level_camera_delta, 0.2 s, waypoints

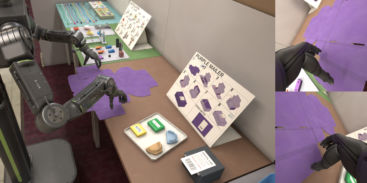R -65 764 918, 4 100 -7, 55 4 84, 62, tips 13 2 104, 18 76 105, 4 77 105, -10 77 102, -23 78 90. L -254 765 1300, -6 100 7, -99 -7 13, 81, tips 13 11 103, 18 -87 105, 4 -87 106, -11 -90 102, -24 -88 86. Base. Camera 807, 4 59 80, 100 -6 0

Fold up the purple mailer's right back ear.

R513490514520484496499t500503500i500499500m500499500r500499500l500498501 L503496437495525495500t500500500i500498499m500498500 B500500500
